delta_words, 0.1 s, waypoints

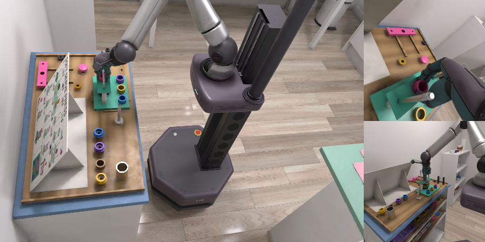R -160 985 926, -1 100 0, -71 0 71, 27, tips 15 25 124, 24 66 125, 6 68 125, -10 43 56, -22 42 51. Base. Camera 1116, 14 79 59, 98 -17 0

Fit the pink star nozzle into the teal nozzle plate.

R down 2 tipaway 0 close 14t502517496i498491497m500493498r501499501l501499501 B500500500
